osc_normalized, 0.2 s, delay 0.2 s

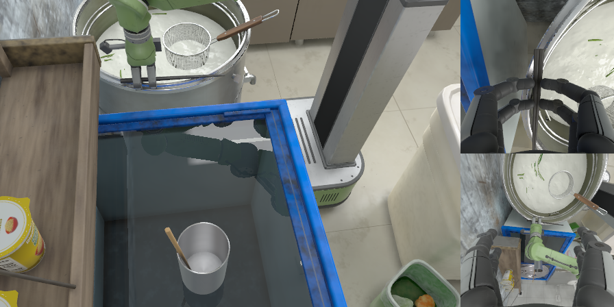R 588 -72 389, -4 31 -95, -99 -16 -1, 126, tips 18 -74 147, 18 74 147, -18 74 147, -18 -74 147. L 569 131 11, 0 0 -100, 0 -100 0, 7, tips 18 11 130, 18 -12 130, -18 -12 129, -18 10 130. Camera 505 875 791, -13 -53 -84, -99 15 5

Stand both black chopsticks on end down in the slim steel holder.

[0.000, 0.000, 0.000, 0.000, 0.000, 0.000, -1.00, 0.000, 0.000, 0.000, 0.000, 0.000, 0.000, 0.000, 0.000, 0.000, 0.000, 0.000, 0.000, -0.027, 0.023, 0.086, 0.000, -0.030, -0.029, 1.00, 0.000, 0.000, 0.000, 0.000, 0.000, 0.000, 0.000, 0.000, 0.000, 0.000, 0.000, 0.000]
